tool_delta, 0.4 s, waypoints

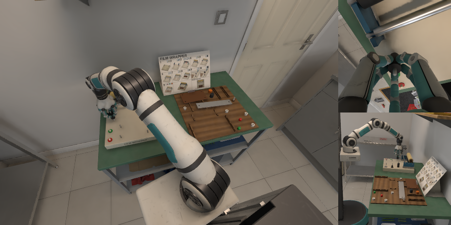R -368 700 568, 0 100 0, 50 0 -87, 22, tips 0 -19 147, 18 -6 147, 11 16 147, -12 16 146, -18 -6 146. Base. Camera 818, 0 77 64, 100 0 0

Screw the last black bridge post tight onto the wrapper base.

R500501504500500500485t500511495i484505491m492486492r509489493l513504493 B500500500
